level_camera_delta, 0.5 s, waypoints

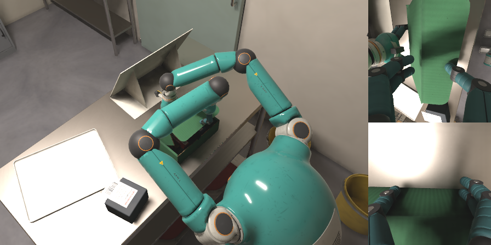R -62 1122 886, 0 100 0, 64 0 77, 105, tips 0 -61 146, 12 60 147, -12 61 147. L 47 958 780, -27 92 28, 66 38 -65, 53, tips 0 36 146, 12 -35 147, -12 -35 147. Base. Camera 1158, 0 79 61, 100 0 0

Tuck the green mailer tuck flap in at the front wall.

R500500500500500500501t500501500i500500500 L501543500507500507501t500500500i500500500m500500500 B500500500
